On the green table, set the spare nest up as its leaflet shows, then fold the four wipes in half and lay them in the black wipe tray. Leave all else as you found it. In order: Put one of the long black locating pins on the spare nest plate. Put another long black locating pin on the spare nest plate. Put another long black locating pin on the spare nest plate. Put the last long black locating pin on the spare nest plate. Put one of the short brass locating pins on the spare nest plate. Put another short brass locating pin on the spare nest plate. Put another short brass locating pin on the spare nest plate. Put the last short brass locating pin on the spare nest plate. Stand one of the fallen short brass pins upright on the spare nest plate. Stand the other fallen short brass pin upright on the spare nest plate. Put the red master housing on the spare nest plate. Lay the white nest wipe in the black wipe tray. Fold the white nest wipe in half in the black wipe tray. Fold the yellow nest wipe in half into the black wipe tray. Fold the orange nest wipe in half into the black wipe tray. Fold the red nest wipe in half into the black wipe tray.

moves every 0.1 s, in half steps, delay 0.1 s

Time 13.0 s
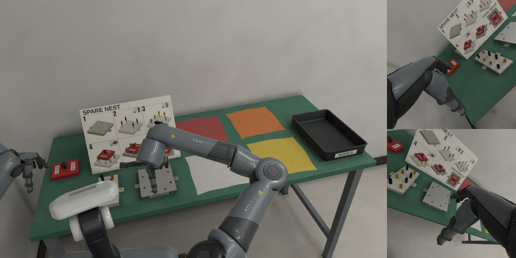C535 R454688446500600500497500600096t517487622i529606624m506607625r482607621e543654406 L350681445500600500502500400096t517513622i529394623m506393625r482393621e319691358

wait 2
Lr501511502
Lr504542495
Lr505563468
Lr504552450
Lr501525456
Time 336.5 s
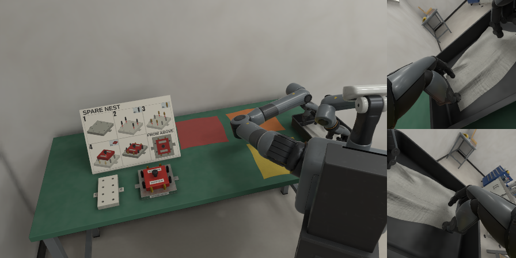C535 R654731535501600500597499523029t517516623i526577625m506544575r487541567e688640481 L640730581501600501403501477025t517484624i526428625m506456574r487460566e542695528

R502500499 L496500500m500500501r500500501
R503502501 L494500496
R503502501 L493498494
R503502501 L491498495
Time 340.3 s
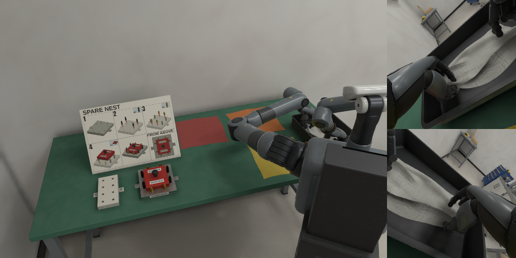C535 R651734534501600500597499523026t517517623i526574624m506544567r487541560e686642482 L636734579501600500403501477000t517465622i525442623m506456568r487460560e539697526

Rm500500503r500500502 Lt500502501i500498501m500500501r500499501
Rt500503500i500498500 Lt500500501i500500501m500500502r500500502
R503502501t500506500i500495500m500500501 Lt500498500i500502500m500500501r500500501
R503498501m500500498r500501498 Lt500496499i500503499m500500499r500500499
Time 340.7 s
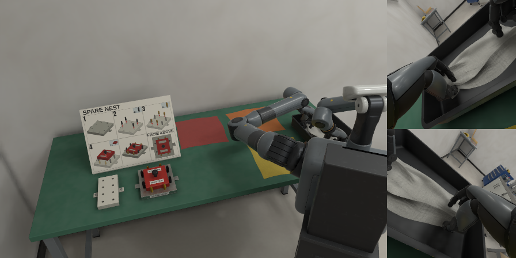C535 R651734534501600500597499523024t517518623i526573625m506544570r487541562e686642482 L636734579501600500403501477001t517466623i525441624m506456568r487459560e539696526

R503490501t500506499i499495499m500500497 Lt500496499i500504499m500500498r500499498
R500482500t500505499i500496499r500501498
R500478500t500496501i501504501m500500506r500498507
R500478500t500495501m500499507 Lm500500499
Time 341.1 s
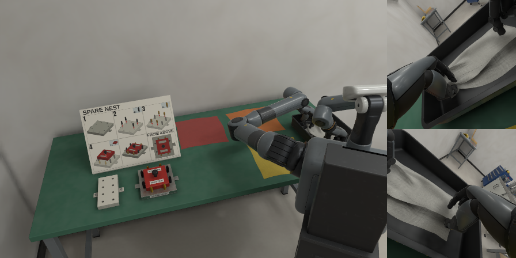C535 R651732534501600500597499523014t517525622i525567624m506544567r487542560e686640482 L636734579501600500403501477000t517464622i524444623m506456566r487458559e539696526

R496484500501500502500m500501506r500499505 Lt500497500
R489490500m500501503r500500502
R489494500 Li500502500r500500499
R492498501m500500501 Lt501497499
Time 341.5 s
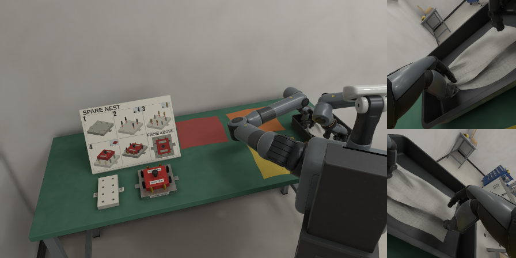C535 R650728534501600501597499523022t517520624i526573625m506544574r487540566e686639481 L636734579501600500403501477000t517463623i524445623m506456565r487458559e539696526

Li500503499
R500500500 Lt501496499
Lt500497499
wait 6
R498500501t500497500i500503500
R497502499t500495500i501505500
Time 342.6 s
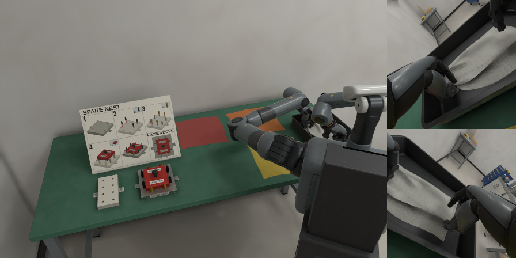C535 R649728534501600501597499523022t517520623i526573625m506544575r487540567e686639481 L636734579501600500403501477000t517463622i524445623m506456565r487458558e539696526

R495502498
R491504499499500498500
R488504498
R488504497
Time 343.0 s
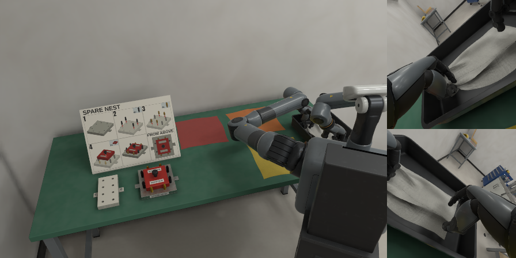C535 R647729534501600500597499523029t517515623i526578625m506544575r487540567e684639482 L636734579501600500403501477000t517463622i524445623m506456565r487458558e539696526

R488506497501500497500
R490508498
R495510498
R497514499
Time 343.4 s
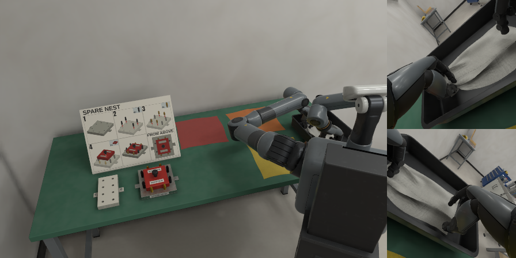C535 R645730533503600501597497523030t517515623i526578625m506544575r487540567e682640482 L636734579501600500403501477000t517462622i524445623m506456565r487458558e539696526

R500516500
R501514502
R500512500
R500510500
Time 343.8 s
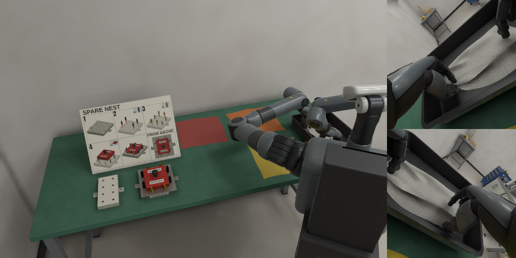C535 R645733533503600501597497523030t517515623i526578625m506544575r487540567e681642483 L636734579501600500403501477000t517462622i524445623m506456565r487458558e539696526

R500508500
hold
R500504500
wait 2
R503504501 L503502501
R504504500
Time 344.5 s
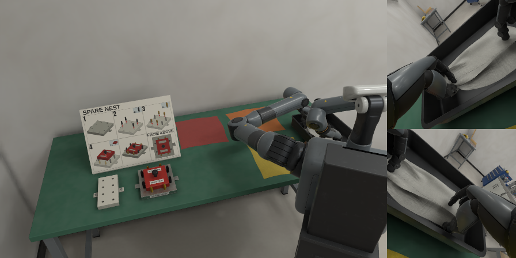C535 R645734533502600501597498523030t517515623i526578625m506544575r487540567e682642484 L636734579501600500403501477000t517462622i524445623m506456565r487458558e539697526

R510504502 L507500501
R512504503 L510498502
R517504504 L512496503
R517504504 L512496503
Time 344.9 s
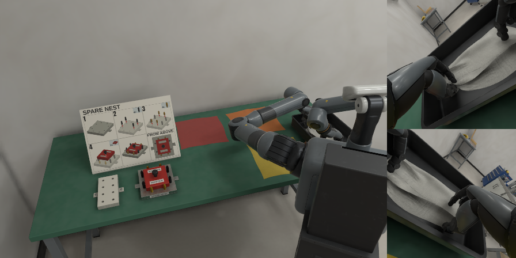C535 R646734534502600501597498523031t517514623i526578625m506544575r487540567e683642483 L637734579501600500403501477000t517462622i524445623m506456565r487458558e540697526

R517504504 L512496503
R517504504t501502501 L510496504
R517504504 L510496504
R516504502t501503500 L510496504
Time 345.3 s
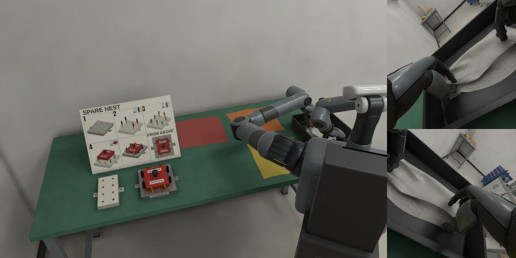C535 R650734535502600501597498523032t517513624i526578625m506544575r487540567e685642482 L640733580501600500403501477000t517462622i524446623m506456565r487458558e543697527

R512506502 L508496503
R509506501t500504500 L505498502
hold
hold
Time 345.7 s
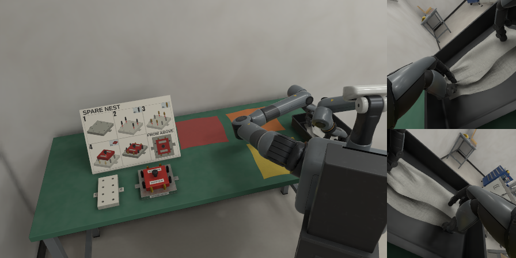C535 R652734535502600501597498523030t517514624i526578625m506544575r487540567e686642482 L642732580501600500403501477000t517462622i524446623m506456565r487458558e544697528

Rt500503500 L500500500
Rt500503499
hold
R500504500501500493500
R500500500503500488500
R497498499505500481500
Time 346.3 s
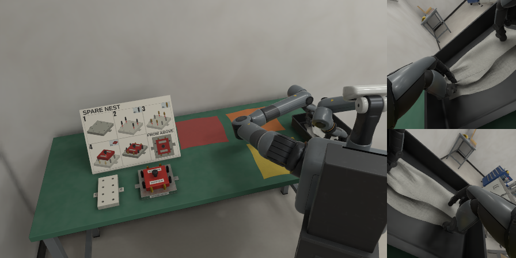C535 R652734535504600502597495523029t517516623i526578625m506544575r487540567e684641482 L642732580501600500403501477000t517462622i524446623m506456565r487458558e544697528

R493496499506500474500
R493494499505500472500
R493494499505500472500t500500501
R495496498506500478500t500499501
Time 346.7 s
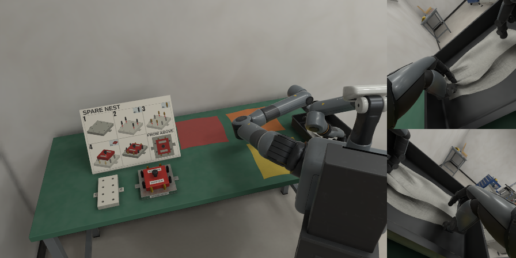C535 R651733535522597505595477522027t517517623i526578625m506544575r487540567e674642484 L642733580501600500403501477000t517462622i524446623m506456565r487458558e544697528

R497496499505500485500
Rt500498500
R500500500501500497500t500498500
Rt500497500
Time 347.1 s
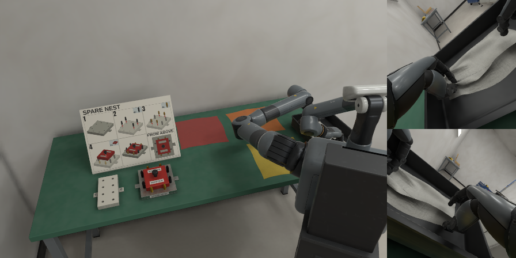C535 R651732535531595507592468522028t517517624i526578625m506544575r487540567e670642485 L642732580501600500403501477000t517462622i524446623m506456565r487458558e544696528

hold
R500502500t500502500i500496500
R497502499t500509500i499491500
R497504499t500512500i499487500
R496504500t500511500i499488500
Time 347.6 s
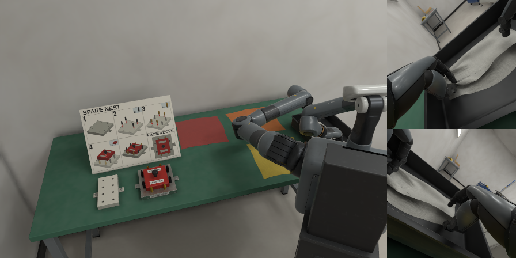C535 R651732535531595508592468522018t517523624i526570625m506544575r487540567e670642485 L642733580501600500403501477000t517462622i524446623m506456565r487458558e544697528

R495502498t500503499i499494499r500500499
R494500496t500500499i500497500r500501500
R495502498t500500499i500497499
R493502499t500506499i499492498m500500498r500500499
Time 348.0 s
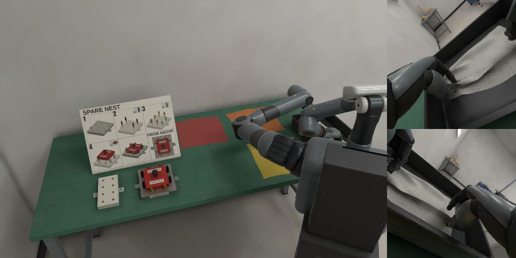C535 R650732534531595508592468522010t517527623i525563625m506544575r487540567e669642485 L642733580501600500403501477000t517462622i524446623m506456565r487458558e544697528

R493502499t500500501i500500499m500499500r500499500
R495502498i500501500
R495502498t501504499i500497499m500500499r500500499
R495502498t501510497i499488496m500500497r500500497
